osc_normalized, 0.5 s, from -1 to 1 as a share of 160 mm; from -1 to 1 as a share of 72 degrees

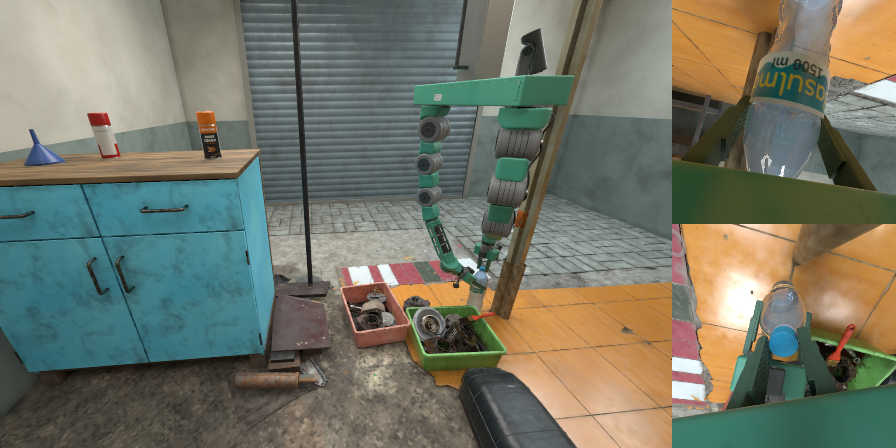R 278 48 278, 0 0 -100, 30 -95 0, 33. L 282 48 189, 80 -15 -58, 19 98 -1, 77. Base. Camera -822 -992 1128, 24 88 -40, 96 -27 -1

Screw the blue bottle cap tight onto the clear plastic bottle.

[0.009, 0.005, 0.016, 0.000, 0.000, 0.139, 0.20, 0.000, 0.000, 0.000, 0.000, 0.000, 0.000, -0.39, 0.000, 0.000, 0.000]
